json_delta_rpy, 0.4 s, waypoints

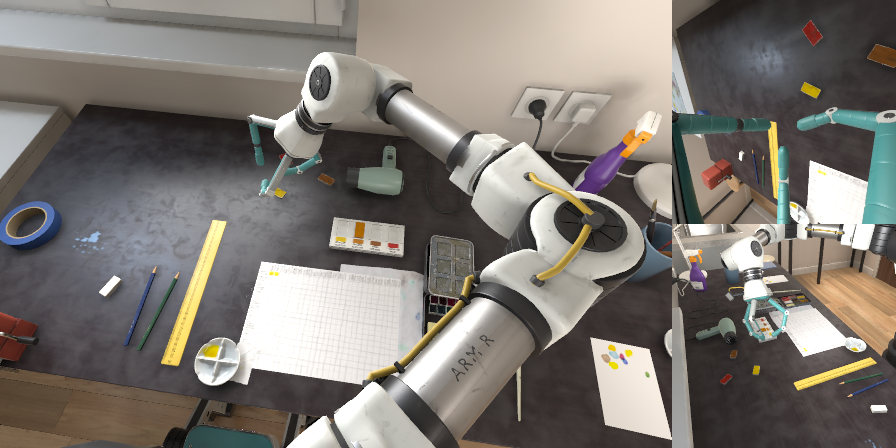R 605 -53 107, 1 53 -85, -52 -72 -46, 39, tips 0 -26 167, 23 13 167, -23 13 167. Base. Camera 172 -259 675, 52 7 -85, 13 -99 1

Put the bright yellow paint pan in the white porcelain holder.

{"arm": {"position": {"x": 40.4, "y": 3.3, "z": -80.0}, "rotation": {"roll": -30.3, "pitch": 0.2, "yaw": 7.4}, "grip": 0.22, "thumb": {"thumb_x": 0.0, "thumb_y": 0.8, "thumb_z": -0.7}, "index": {"index_x": 0.6, "index_y": -0.6, "index_z": -0.4}, "middle": {"middle_x": -0.5, "middle_y": -0.5, "middle_z": -0.4}}}
